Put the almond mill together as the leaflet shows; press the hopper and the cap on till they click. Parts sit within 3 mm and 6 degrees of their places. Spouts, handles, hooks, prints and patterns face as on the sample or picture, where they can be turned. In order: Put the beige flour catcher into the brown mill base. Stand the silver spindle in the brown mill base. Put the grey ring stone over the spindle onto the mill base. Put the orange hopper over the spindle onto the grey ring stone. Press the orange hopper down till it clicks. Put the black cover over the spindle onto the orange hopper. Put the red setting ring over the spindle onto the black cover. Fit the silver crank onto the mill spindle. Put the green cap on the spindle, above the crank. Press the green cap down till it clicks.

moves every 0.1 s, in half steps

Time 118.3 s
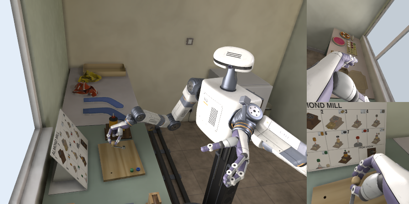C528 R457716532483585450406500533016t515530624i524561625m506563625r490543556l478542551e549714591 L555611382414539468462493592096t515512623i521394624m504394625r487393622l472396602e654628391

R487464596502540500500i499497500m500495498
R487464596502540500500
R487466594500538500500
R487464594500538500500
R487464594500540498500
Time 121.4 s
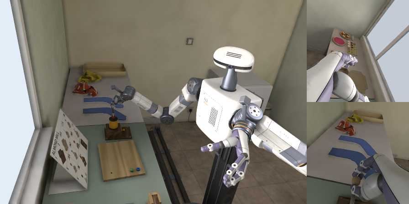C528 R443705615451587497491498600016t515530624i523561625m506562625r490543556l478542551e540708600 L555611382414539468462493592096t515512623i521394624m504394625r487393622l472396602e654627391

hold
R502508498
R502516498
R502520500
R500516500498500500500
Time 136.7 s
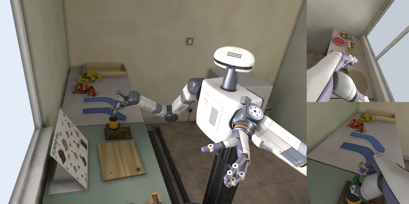C528 R447707600448585488477500597006t517531624i516561625m507545563r490542556l478541551e546707607 L556611382414538468462493592096t515512623i521394624m504394625r487393622l472396602e654628391

hold
hold
R500510498
R500508498
R500506498
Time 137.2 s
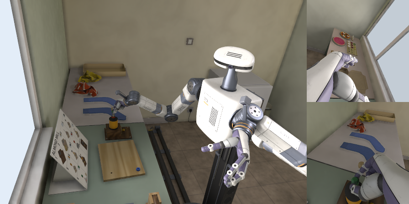C528 R447707600448585488477500597006t517531624i516561625m507545563r490542556l478541551e546707607 L556611382414538468462493592096t515512623i521394624m504394625r487393622l472396602e654628391

R498502500
R498494500e494496506
R498490500e494494506
R500490500e494496504
R500492500e498498502
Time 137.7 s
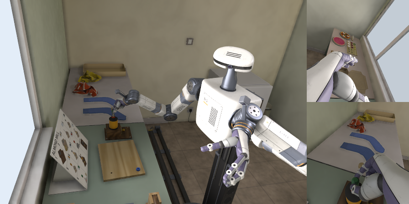C528 R447705600449585488477500597006t516531624i516561625m507545563r490542556l478541551e545707608 L555611382414539468462493592096t515512623i521394624m504394625r487393622l472396602e654628391

hold
hold
hold
R500504496506500502500
R502508494512500502500
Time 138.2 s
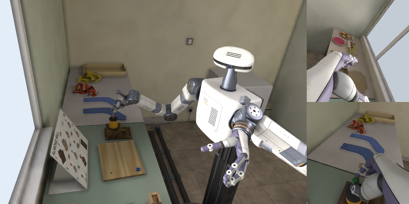C528 R447705599448585490477497597007t516531624i516561625m507545563r490542556l478541551e545707608 L555611382414539468462493592096t515512623i521394624m504394625r487393622l472396602e654628391

R502510496
R500510500
R500512500
R500512500
hold
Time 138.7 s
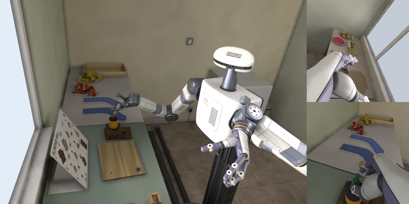C528 R447708599448585492477495597007t516531624i516561625m507545563r490542556l478541551e546707608 L555611382414539468462493592096t515512623i521394624m504394625r487393622l472396602e654628391

hold
hold
R502502498
R502504494
R502506494
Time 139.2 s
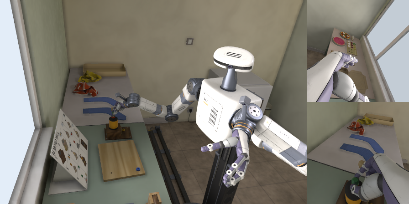C528 R448708599448585492477495597007t516531624i516561625m507545563r490542556l478541551e547707608 L555611382414539468462493592096t515512623i521394624m504394625r487393622l472396602e654628391

R502504494
hold
hold
R498504502
R498504504t499508498i501492498r500501500
R498504504t500503499i501497499
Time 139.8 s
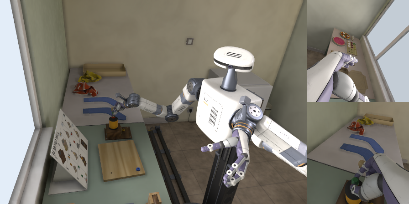C528 R448708598448585492477494597007t516531624i516561625m507545563r490542556l478541551e547708608 L555611382414539468462493592096t515512623i521394624m504394625r487393622l472396602e654628391

Rt500499500i500501500r500499500
Rt500497500i500503500r500499500
Rt500495500i500505500
Rt499490501i499511500m500500502r500500503l500500503
Rt499493501i499509500m500499507r500499504l500499503
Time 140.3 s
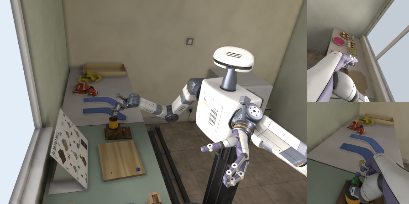C528 R448709599448585492477495597015t516525624i516567625m507545563r490542557l478541551e547708608 L555611382414539468462493592096t515512623i521394624m504394625r487393622l472396602e654628391

Ri499505500m500499509r500499507l501498506
Rt500499500i500501500l500499504
Rm499500505r500500504l500500503
Rr500500502l500500502
Rr500500502
Rm500500501
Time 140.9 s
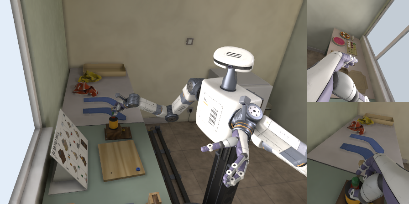C528 R448709599448585492477495597021t515521624i515573625m506543574r490541565l478540559e547708608 L555611382414539468462493592096t515512623i521394624m504394625r487393622l472396602e654628391

Rl501500501
hold
R500488500
R500476502t500505500i500495500l500499501
R500468502
R500470500500502498500t500505500i500495500e482490505
R500478498500502490500t500505500i500495500
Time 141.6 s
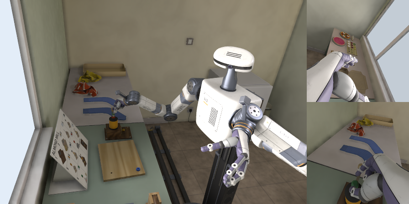C528 R448704599448585492477495597015t515526624i515569626m506543574r490541566l478539560e544706608 L555611382414539468462493592096t515512623i521394624m504394625r487393622l472396602e654628391

R498492498501500482500t500504500i500495500
R498500496499500476500t500504500i500494500
R498502496499500474500t500504500i500494500
R498500496499500480500t500504500i500494500
R498500500500500488500t500505500i501494500
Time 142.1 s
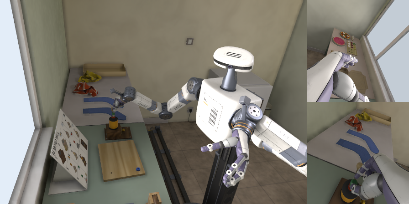C528 R448703598464593492477499597005t515532625i516560626m506543574r490541566l478539560e536703606 L555611382414539468462493592096t515512623i521394624m504394625r487393622l472396602e654628391

R500500500500500494500t500505500i501494500
Rt500505500i501494500
Rt500505500i501494500
Rt499505500i500495499
Rt500505500
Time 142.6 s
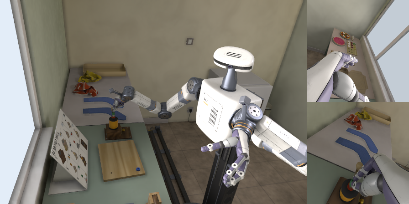C528 R448703598467594492477500597000t515539625i517552626m506543574r490541566l478539560e535702606 L555611382414539468462493592096t515512623i521394624m504394625r487393622l472396602e654628391

Rt500503499i500496499
Rt500504499i500498500m500500499r500500499l501501499
Rt500505498i500497499
Rt501507498i501496499m500500497r500500498l500501498
Rt501506498r500500498l500500498
Rm500500498
Rt501506498i501495498m500500498r500500498l500500498
R500506500i500496498m500500498
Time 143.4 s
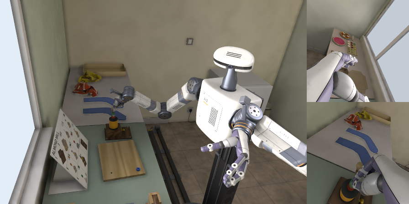C528 R448703598466594492477500597000t515540624i517551626m506544571r490541563l478540557e535702606 L555611382414539468462493592096t515512623i521394624m504394625r487393622l472396602e654628391

R500514500t500505498m500500498r500501498
R500524500m500500498l501500499
R500530500i501496499
R502540498r500500499
R500546498t501509497i501495498
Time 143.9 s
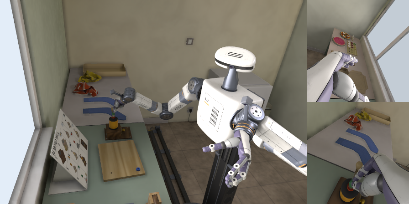C528 R449705598464593493477499597000t515538625i518549625m506544568r490541561l479540555e537703606 L557611381413538468462492592096t515512623i521394624m504394625r487393622l472396602e654628391

R496550498t503524490i504481491
R494552498t505537481i506469481m500500498r500501499l500501499
R494552496t505540478i507467479m500500497r500501497l500501498
Rt505539480
R494542494t505535484i506472483m500501498l500501498
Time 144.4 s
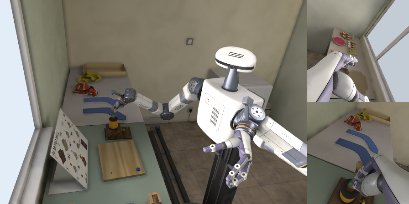C528 R449705599463593493477498597000t514538625i518546624m506544566r490542559l479541554e537704606 L557611381413538468462492592096t515512623i521394624m504394625r487393622l472396602e654628391

R494528496t504528488i504481489r500501498e498500502
R492506496t503522491i502486493m500500501r499500500l501500500e490494504
R494482498t502506497i499502499m500499505r500498503l500500502e482488501
R500458500t502492500i498516502m500499508r500499505l500499504e480484503
R514436506500496500500t502496501i499509501m500499507r500499504
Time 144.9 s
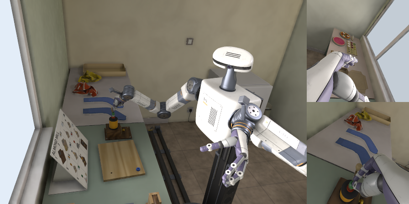C528 R448700598467594492477500597000t515538624i516556625m506543571r490541561l478541555e534702607 L555611382414539468462493592096t515512623i521394624m504394625r487393622l472396602e654627391

R537442517500490500500t501486501i498516501m500500502
R559458532500484500500t500478500i499522500m500500502r500500502l500500502
R569482538500482500500t500475500i499524500r500500502
R567492540500482500500r500500502l500500502
R551496530500486498500r500500502
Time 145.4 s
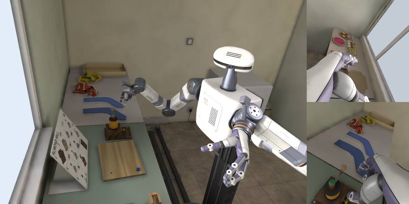C528 R463692606468594487464500593037t515511625i515583626m506543574r490541564l478540558e543702615 L555611382414539468462493592096t515512623i521394624m504394625r487393622l472396602e654628391

R533496519500490498500e535502521
R518498507l501499501e520498515
Rr500499501e510500506
R500502500500500500500
hold
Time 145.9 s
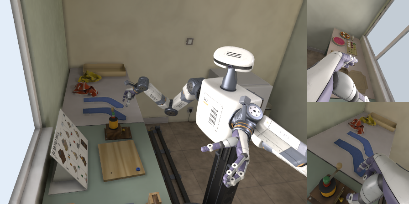C528 R466692608468594486461500592039t515509625i515584626m506543574r490540566l479539559e548702618 L555611382414539468462493592096t515512623i521394624m504394625r487393622l472396602e654628391

hold
hold
hold
hold
hold
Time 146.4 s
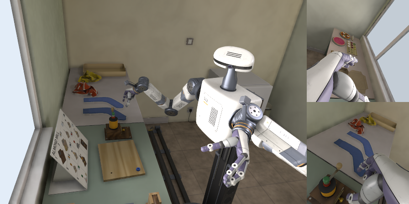C528 R466692608468594486461500592039t515509625i515584626m506543574r490540566l479539559e548702618 L555611382414539468462493592096t515512623i521394624m504394625r487393622l472396602e654628391

hold
hold
hold
hold
hold
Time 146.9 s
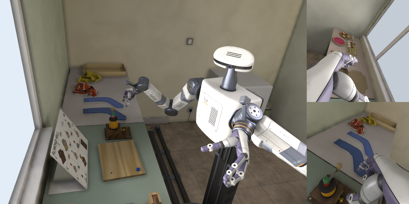C528 R466692608468594486461500592039t515509625i515584626m506543574r490540566l479539559e548702618 L555611382414539468462493592096t515512623i521394624m504394625r487393622l472396602e654628391

done
